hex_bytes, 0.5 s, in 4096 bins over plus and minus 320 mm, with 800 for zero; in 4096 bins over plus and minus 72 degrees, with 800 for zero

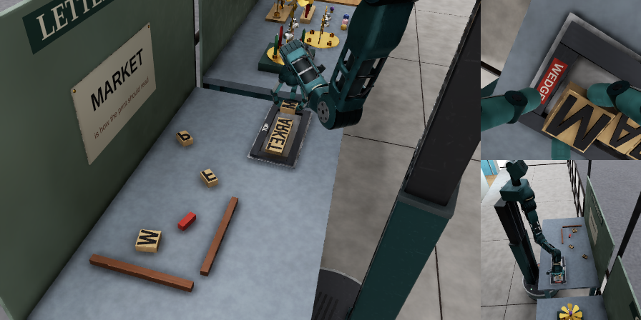R 201 762 1208, 3 99 11, -30 12 -95, 50, tips 0 -29 150, 30 18 152, -31 18 152. Base. Camera 1674, 3 65 76, 100 -4 0

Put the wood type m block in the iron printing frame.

80E80986080180C7F0C25800800800800800800800800800800800800
